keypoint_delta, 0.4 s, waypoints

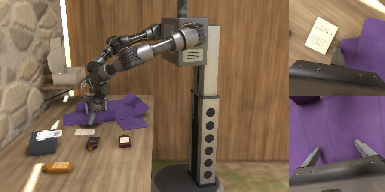R -318 600 1711, 10 94 -32, -95 0 -30, 110. L -315 582 1481, -36 93 -13, -30 1 95, 0. Base. Camera 617, -1 28 96, 100 2 0

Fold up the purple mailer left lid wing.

R501511499504500501495500499 L490477525500501503500501503
